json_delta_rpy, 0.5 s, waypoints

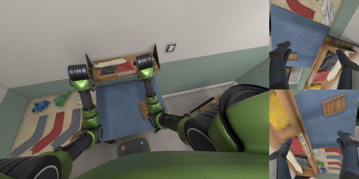R 564 -161 1244, 19 0 -98, -97 17 -19, 125, tips 0 -72 145, 12 70 147, -12 70 146. L 565 183 1244, 20 3 -98, 95 22 20, 124, tips 0 71 145, 12 -70 147, -12 -70 147. Base. Camera 102 -16 1789, 51 -12 -85, -23 -97 0

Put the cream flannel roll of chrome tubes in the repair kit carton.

{"right": {"position": {"x": -99.3, "y": -39.9, "z": -97.2}, "rotation": {"roll": 1.0, "pitch": 2.1, "yaw": -4.5}, "thumb": {"thumb_x": 0.0, "thumb_y": 0.6, "thumb_z": -0.1}, "index": {"index_x": 0.0, "index_y": 0.4, "index_z": -0.1}, "middle": {"middle_x": 0.0, "middle_y": 0.4, "middle_z": -0.1}}, "left": {"position": {"x": -98.9, "y": 19.4, "z": -97.2}, "rotation": {"roll": -1.8, "pitch": 2.4, "yaw": 1.7}, "thumb": {"thumb_x": 0.0, "thumb_y": 0.3, "thumb_z": -0.1}, "index": {"index_x": 0.0, "index_y": -0.4, "index_z": -0.1}, "middle": {"middle_x": 0.0, "middle_y": 0.0, "middle_z": 0.1}}, "base": {"forward": 0.0, "left": -0.1, "turn_left": 0.0}}
